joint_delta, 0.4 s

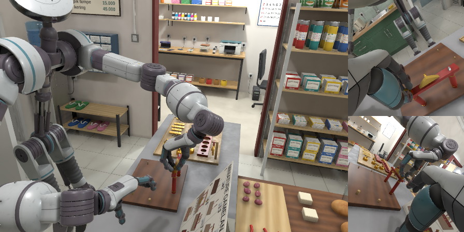R joints 22 50 -2 97 108 -66 -64, 620 -355 993, 22 43 -87, 37 79 49, 119, tips 21 -14 152, 30 130 154, 6 130 154. L joints 95 -4 -92 44 115 -107 -126, 699 -141 1013, 0 0 -100, 100 6 0, 4, tips 23 -46 153, 33 -69 153, 8 -72 154. Torso joints 544. Base. Camera 909 -969 1620, -24 88 -41, 96 28 4

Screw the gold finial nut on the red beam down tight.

R501500499501499501502500t500500500i500500500m500500500 L489549528558523577652503t500501500i500498500m500498500 B500500500
